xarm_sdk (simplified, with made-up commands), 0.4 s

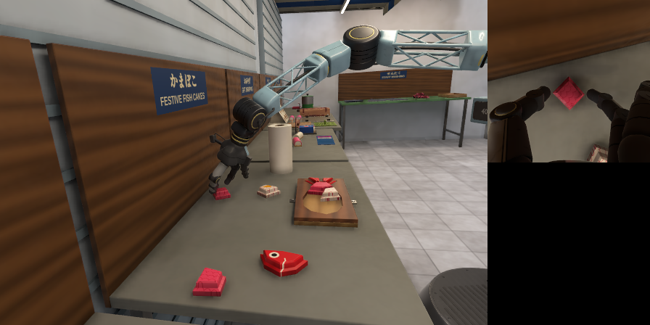R 1006 -146 796, 42 -24 -88, -50 -87 0, 68, tips 0 -47 175, 30 124 158, 0 45 178, -30 124 158. Base. Camera 908 826 1127, 1 -97 -26, -100 0 -7
arm.set_servo_cartesian([1006.3, -146.1, 796.2, 180.0, -28.6, -29.9])
arm.set_gripper_position(379)
arm.move_thumb(0.0, -46.5, 175.5)
arm.move_index(30.3, 123.9, 157.7)
arm.move_middle(0.0, 44.7, 178.0)
arm.move_ring(-30.3, 123.7, 158.0)
base.move(0.0, 0.0, 0.0)

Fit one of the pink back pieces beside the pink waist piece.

arm.set_servo_cartesian([1005.4, -145.6, 778.9, 179.9, -28.6, -29.9])
arm.set_gripper_position(381)
arm.move_index(30.3, 126.0, 155.5)
arm.move_ring(-30.3, 125.4, 156.3)
